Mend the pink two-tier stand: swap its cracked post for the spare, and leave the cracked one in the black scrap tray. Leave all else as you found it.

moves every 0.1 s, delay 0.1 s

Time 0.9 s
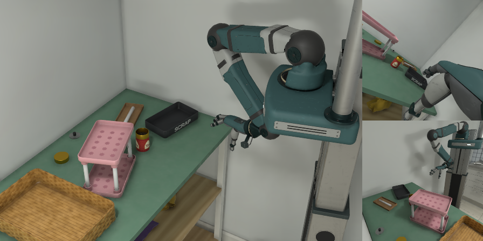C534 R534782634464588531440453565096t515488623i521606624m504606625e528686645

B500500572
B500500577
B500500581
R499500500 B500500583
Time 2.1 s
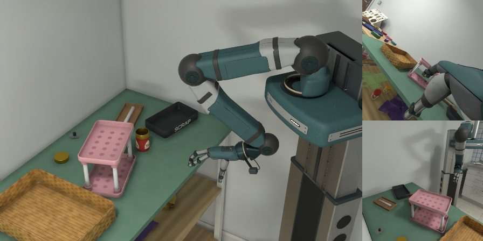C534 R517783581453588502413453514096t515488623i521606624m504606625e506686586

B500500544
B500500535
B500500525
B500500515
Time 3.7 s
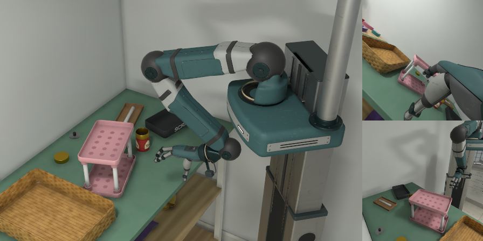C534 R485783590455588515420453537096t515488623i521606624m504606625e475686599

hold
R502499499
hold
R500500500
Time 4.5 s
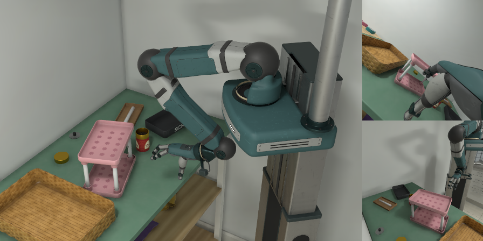C534 R484782591455588516421453538096t515488623i521606624m504606625e474686600

hold
R497498503492505502500t500508501i500493501m500492500
R494497506482511504500t500512501i500488501m500488500
R491495509474517506500t500512501i500486501m500488500
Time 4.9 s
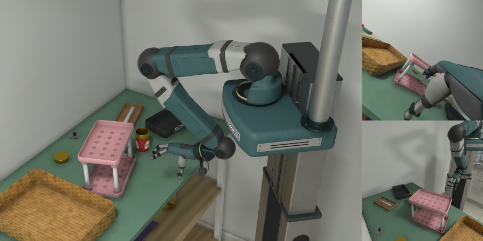C534 R483782592454588509425456550089t515495624i521598626m504600625e474684601

R490495512469521507500t500512500i500489500m500488500
R489494513467522508500t500512500i500489500m500488500
R488495512467523508500t500513500i500489500m500488500
R488494513467524507500t500513500i500489500m500488500
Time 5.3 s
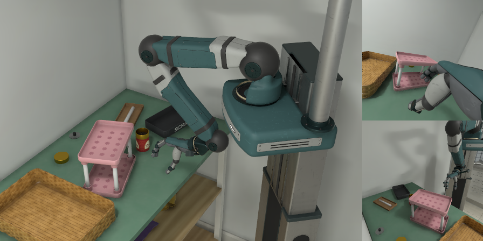C534 R478779596443581485450480585060t515509624i521584626m504585625e475675606

R487494514467524505500t500511500i500489500m500488500
R486494515467525504500t500510500i500488500m500488500
R485494515468526502500t500509500i500488500m500488500
R485494515469527500500t500509500i500494500m500495500
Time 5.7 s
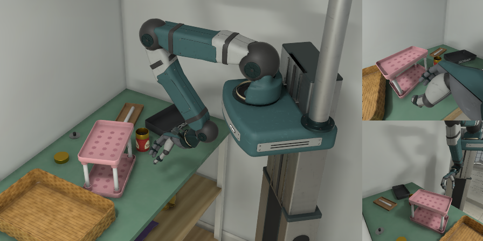C534 R470776602429565472489528595030t515523625i521568626m504569626e476661608

R484493516469527499500t500503500i500496500m500495500
R482493517470528496500t500504500
R481492517471529494500t500502499i500496499
R481492517473530491500t501507498i500494498m500497499
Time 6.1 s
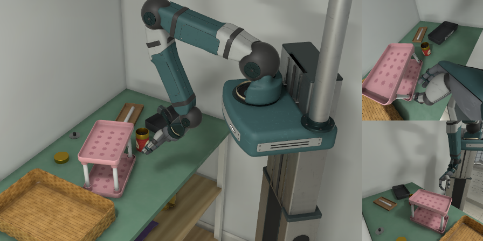C534 R462773608421558478527564572022t515528624i521564625m504565625e479642606

R480491518475531489500t500501500i500500499m500500499
R479491518477532488500i500502501m500501500
R478490518479532486500i500503501
R478490518481533484500m500500501
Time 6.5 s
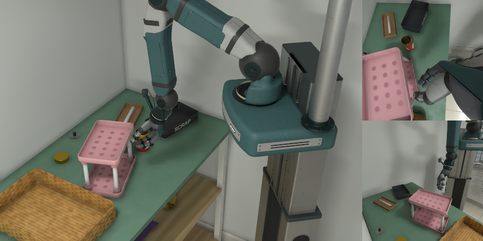C534 R455770615424564492559574533022t515528624i521565625m504566625e484628603

R478490517484533484500
R482492513488527486500
R486494510492520489500
R492497506496512493500
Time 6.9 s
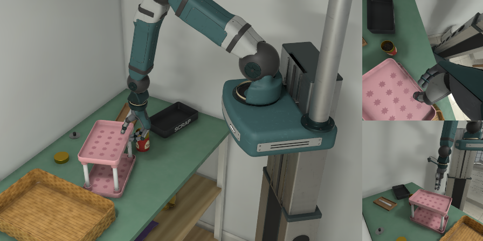C534 R447767621439579508578561491022t515528624i521565625m504565626e485625601

R496500503498505497500
R499501500
R500500500500500500500
R500500500
hold
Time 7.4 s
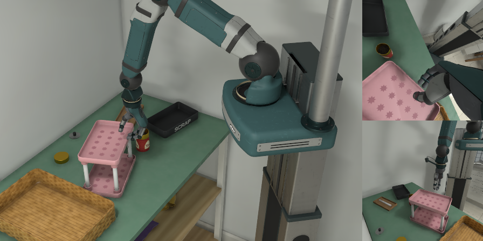C534 R447767622440580509579560489022t515528624i521565625m504565626e484626601

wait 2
R500499500e502500499
Re503501498
Re504501498
Re505502497
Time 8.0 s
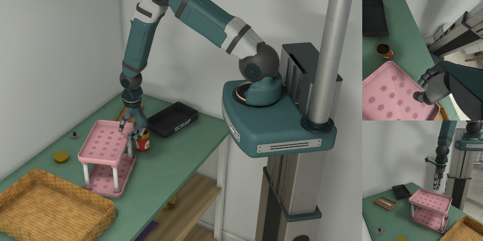C534 R447767622440580509579560489022t515528624i521565625m504565626e485626601

Re506503497
Re507503496
Re508503496
Re509504495
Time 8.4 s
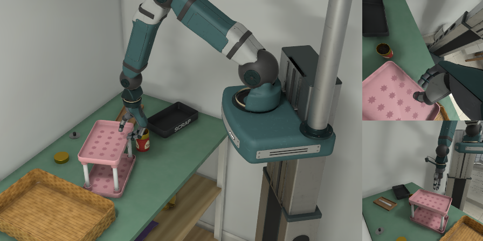C534 R447767622440580509579560489022t515528624i521565625m504565626e488628599

Re510505495
Re511506494
Re511506494
Re511507494
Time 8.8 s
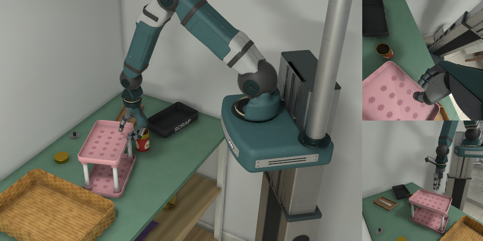C534 R447767622440580509579560489022t515528624i521565625m504565626e492630597

Re511507494
Re511508494
Re511508494
Re511508494
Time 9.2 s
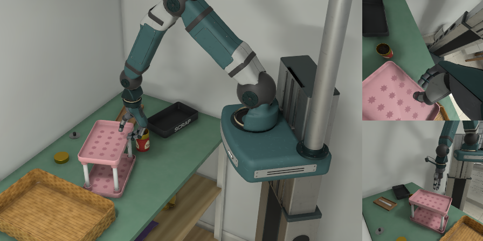C534 R447767622440580509579560489022t515528624i521565625m504565626e497633595

Re511509494
Re512509494
Re512510494
Re511510494
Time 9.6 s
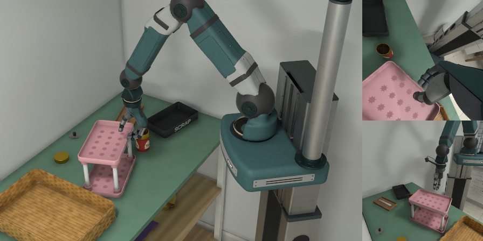C534 R447767622440580509579560489022t515528624i521565625m504565626e502637592

Re509508495
Re506507497
R500501500e504505498
Re503504498
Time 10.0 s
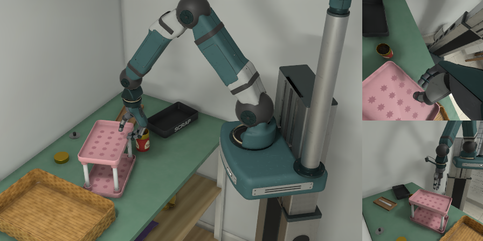C534 R447767622440580509579560489022t515528624i521565625m504565626e505640591

hold
hold
hold
hold
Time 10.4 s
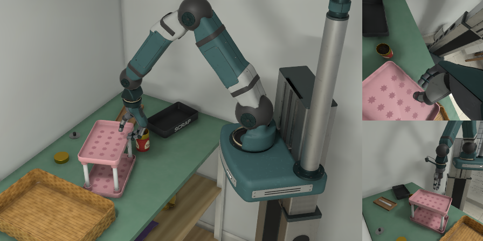C534 R447767622440580509579560489022t515528624i521565625m504565626e506640590

R500513500
R500524499
R500526500
R500521500
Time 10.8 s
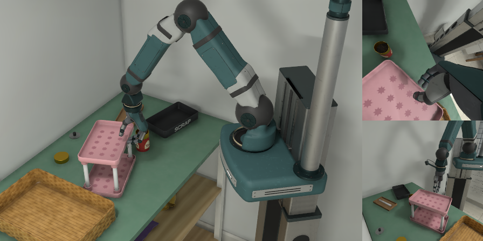C534 R446774622440580508579560489022t515528624i521565625m504565626e501644592

R501515500
R501511499
R500507500
R500505500
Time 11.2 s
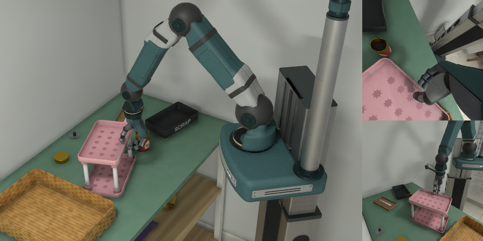C534 R447779621440580508579560489022t515528624i521565625m504565626e499647594

hold
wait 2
Rt500505500i500496500m500494500
hold
Rt500505500i500495500m500494499
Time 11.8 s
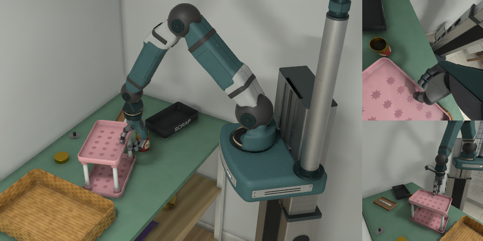C534 R447780622440580508579560489016t515531624i521562625m504561626e498647594

Rt500505500i500495500m500494499
Rt500504500i500495500m500494500
Rt500505500i500495500
Rt500500499i500495500m500501500
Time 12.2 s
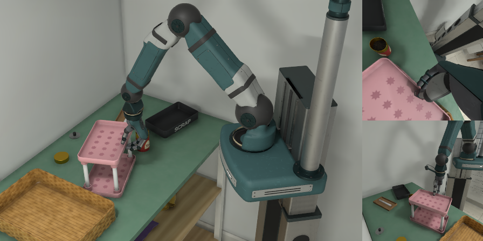C534 R447780622440580508579560489008t515534625i521557626m504556626e498647594

Rt500503499i500499500m500498499
Rt500507498i500497499m500497499
Rt501512497i499495497m500495498
Rt501514496i499493497m500495498
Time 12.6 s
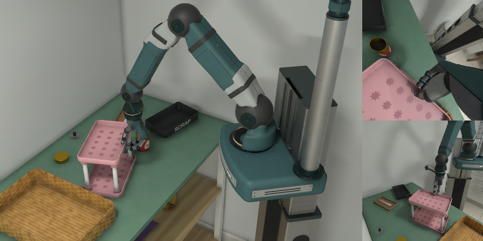C534 R447780622441580508579560489006t515535625i521556626m504555626e498647594

Rt501513496
Rt501512496
Rt501510497m501495498
hold
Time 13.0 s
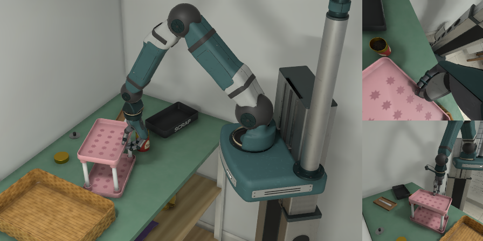C534 R447780622441580508579560489004t515537624i521556625m504555626e498647594

hold
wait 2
R500496500
R500492500
R500489500
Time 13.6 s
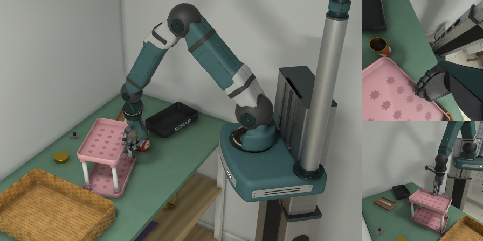C534 R447779622441580508579560489004t516537624i521556625m504555626e499646594

R501489500
R501487500
R500486500
R500486500
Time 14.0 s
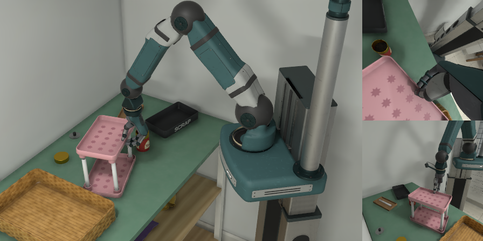C534 R447773622441580508579560489004t516537624i521556625m504555626e502644592

R500488500
R500492500
R500495500
hold
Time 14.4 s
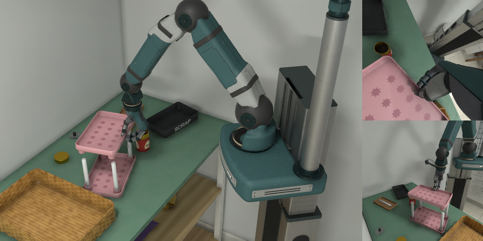C534 R447770622441580508579560489004t516537624i521556625m504555626e504642591

hold
hold
R510503501501502503500
R522508502503504506500t499510497
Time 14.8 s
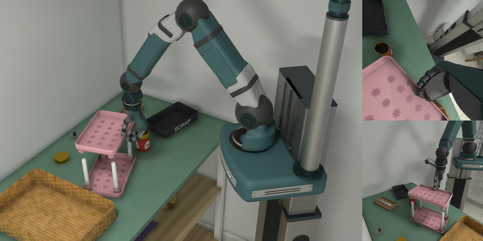C534 R447770622440580509579560489004t516537624i521556625m504555626e504641591

R534511503504505508500
R541512504505505508500
R545513505505504508500
R547513505505502506500
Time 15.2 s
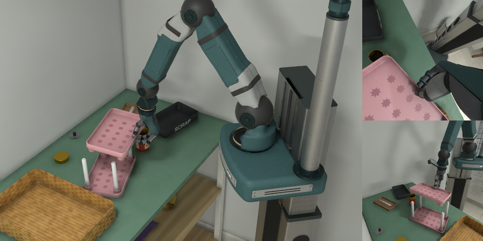C534 R461775623433573517572569487004t515537624i521556625m504555626e510639593

R547514507504501504500
R545516509504501502500
R542521511502502500500
R539525513499503497500
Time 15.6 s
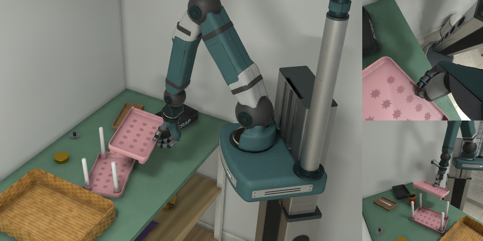C534 R481782627431568523568572490004t515537624i521556625m504555626e513640600

R535528515497504495500
R532530517495504494500
R530531517493504494500
R527530516493504494500
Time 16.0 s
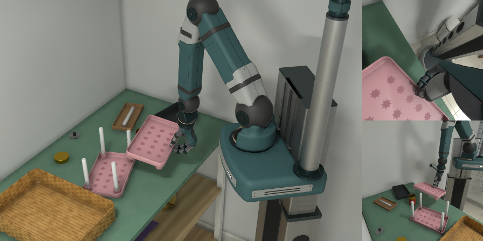C534 R495795633438576522574565482004t515537624i521556625m504555626e512649615

R520526512495503496500
R512521507497502498500
R505513503
R502505501
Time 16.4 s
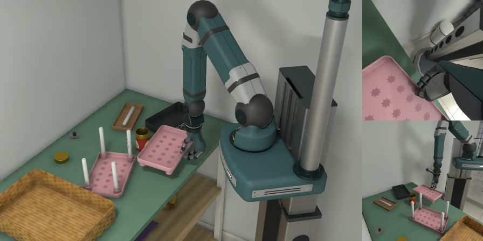C534 R501804637442579519576561476004t515537624i521556625m504555626e513657623

R501501500
R500500500500501500500
hold
R500499500
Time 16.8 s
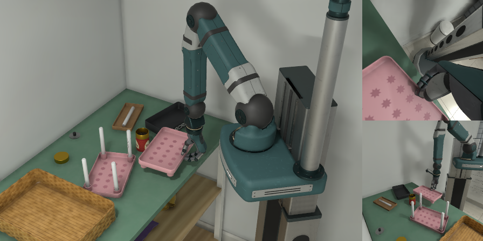C534 R501805637443580519576561475004t515537624i521556625m504555626e512658624

R500500500
R500505500499500500500
R499511500498500499500
R500516500
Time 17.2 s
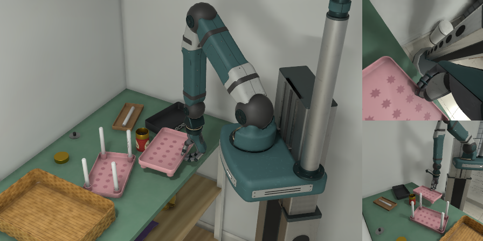C534 R501806637443580519576560475004t515537624i521556625m504555626e512660625

R500517500
R501515499
R500511500
R500506500
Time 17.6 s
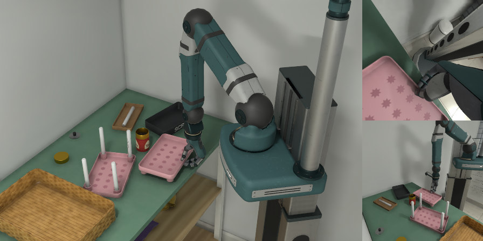C534 R501813637444581518576559474004t515537624i521556625m504555626e509666628

R500503500
hold
R501500500
hold
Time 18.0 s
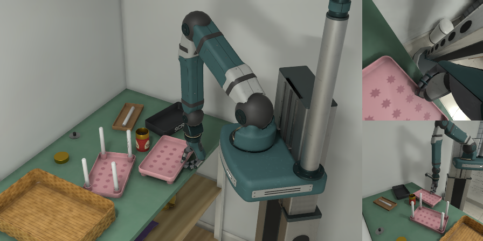C534 R501815637444581518576559474004t515537624i521556625m504555626e509667629

hold
R500500500500500500500t501507497i500495498m500496498
Rt500503499i500498499m500499499
Rt500499500i500501500m500501500
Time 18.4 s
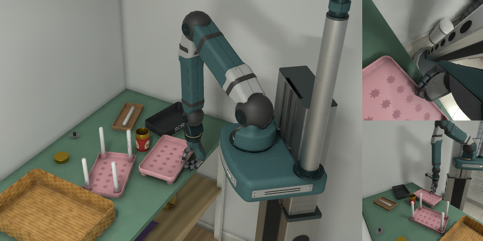C534 R501815637444581518576559474004t515536624i521556625m504555625e509667629

R500500500t500498500i500504500m500504500
Rt500496500i500505500m500505500
Rt500484500i500516500m500519500
Rt500483499i500516500
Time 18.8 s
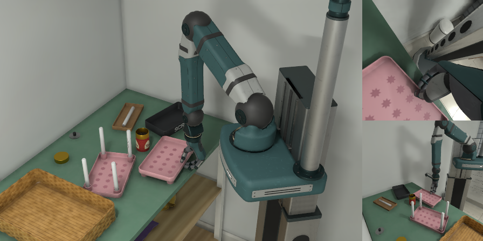C534 R501815637444581518576559474012t515532624i521560625m504559625e509667629

Rt500489500i500512500m500513500
Rm500504500
hold
hold
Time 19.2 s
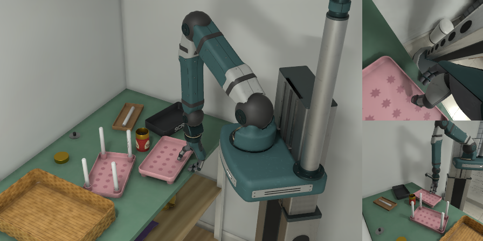C534 R501815637444581518576559474041t515519625i521574625m504574625e509667629

hold
R500497500
R500484500
R497471500501498501500
R486464503506488504500
R472465507511478507500
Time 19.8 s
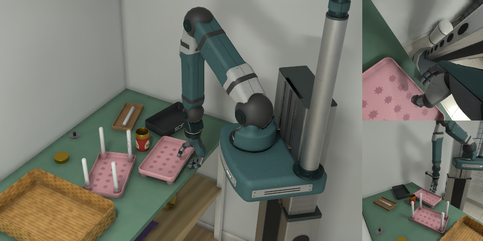C534 R500807637442580517576560477041t515519625i521574625m504574625e512658623

R462470510516470509500
R458476511519467509500
R460481510522467508500
R462484509524467508500
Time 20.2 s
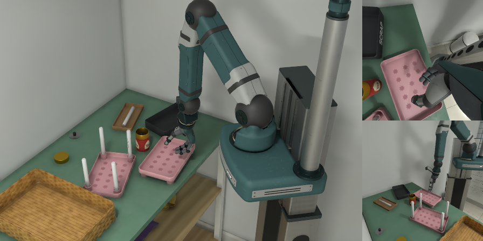C534 R484794641428569507568569524041t515519625i521574625m504574625e510652616

R465487508526468506500
R468490508527470505500
R470493507529471504500
R471494506530473503500
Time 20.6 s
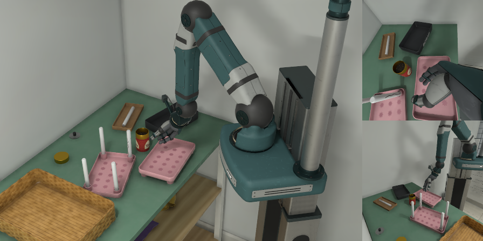C534 R470789644422563497541554573041t515519625i521574625m504574625e506655616

R473495506531475501500
R475497505532477500500
R480498504527482500500
R485499503521488500500
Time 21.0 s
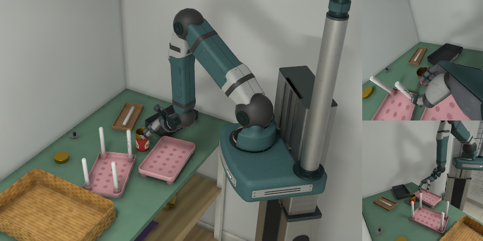C534 R459787647424565497507512599041t515519625i521574625m504574625e500664619

R492500501512493501500
R496500500506497501500
hold
hold
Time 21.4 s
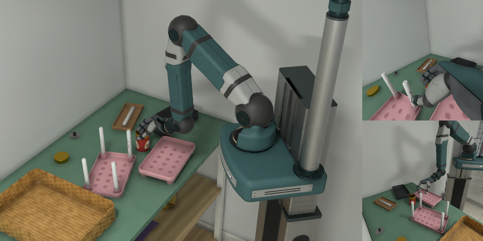C534 R457787648423564500500500600041t515519625i521574625m504574625e498667619

hold
R493506500500499500500t500507500i500496501m500495500
R485512500500498500500
R482515499500497500500i500495500m500495500
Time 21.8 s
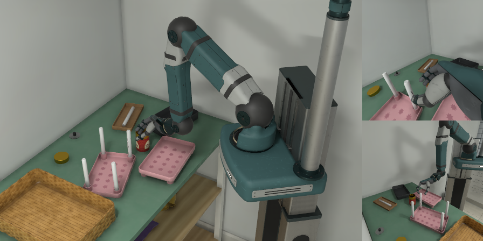C534 R453790648423564499498500600032t515524625i521571626m504570626e496670619

R483514499500497500500t500503499m500499499
R487511499t501507499i500495499m500497499
R491508500500499500500t500502500i500498500m500499500
R494505500500499500500t500505499i500496499m500498500
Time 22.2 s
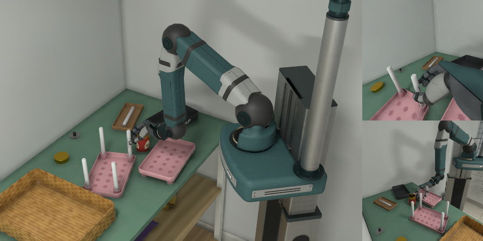C534 R448794647423564496495500600024t516529624i521567625m504568625e493675619

R496503500t499497500i500501500m500500501
hold
Rt500496501
hold
